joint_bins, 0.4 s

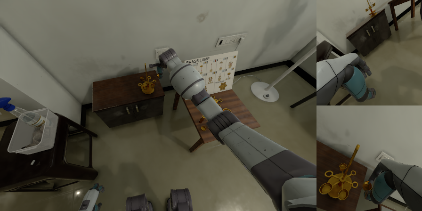R joints 73 15 -32 77 15 -68 25, 915 -103 570, 0 0 -100, 100 5 0, 13, tips 21 35 153, 23 81 155, 9 56 79. L joints -22 14 9 116 21 -23 -4, 200 339 336, -1 0 -100, -100 0 1, 45, tips 21 -25 153, 30 -91 154, 6 -91 154. Torso joints 281. Base. Head -7 58. Camera 246 -9 1215, 52 -6 -85, -12 -99 0

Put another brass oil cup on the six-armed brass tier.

134 117 124 114 122 132 129 0 128 127 128 128 128 128 128 128 128 128 128 128 128 128 128 128 98 128 128 128 128 128 128 128 128 128 128 128 128 128 128 128
